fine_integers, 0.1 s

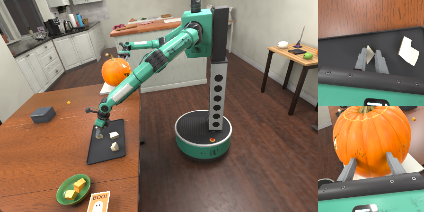R 760 -92 974, 8 90 -42, 100 -9 0, 70. L 638 745 809, 44 16 -88, 11 -99 -12, 20. Base. Camera 38 1480 1489, 22 -82 -54, -98 -18 -12
75957,-9181,97372,-16025,-14614,-10216,7042,63834,74491,80885,-29114,-1148,-6979,1965,0,0,0

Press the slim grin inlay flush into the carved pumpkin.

75952,-8805,97263,-16005,-14617,-10208,7000,63856,74517,80731,-29120,-1153,-6979,1775,-3,-5,1
